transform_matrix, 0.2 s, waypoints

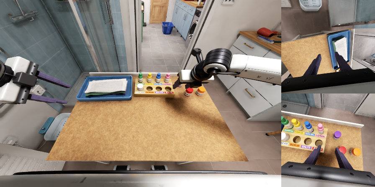R 525 -231 89, 46 1 -89, 1 -100 0, 62. L 406 327 165, 40 -22 -89, 91 0 40, 60. Base. Head 0 50. Camera 147 0 475, 64 0 -76, 0 -100 0
right matrix: 0.885 0.010 0.465 0.525 0.008 -1.000 0.005 -0.231 0.465 -0.001 -0.885 0.089; gripper: 0.062
left matrix: 0.084 0.914 0.396 0.406 0.976 0.004 -0.216 0.327 -0.199 0.405 -0.892 0.165; gripper: 0.060
base: 0.000 0.000 0.000
head: -0.002 0.871

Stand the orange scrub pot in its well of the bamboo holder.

right matrix: 0.886 0.008 0.465 0.525 0.007 -1.000 0.003 -0.261 0.465 0.001 -0.886 0.089
left matrix: 0.083 0.915 0.396 0.406 0.977 0.004 -0.215 0.327 -0.198 0.404 -0.893 0.165
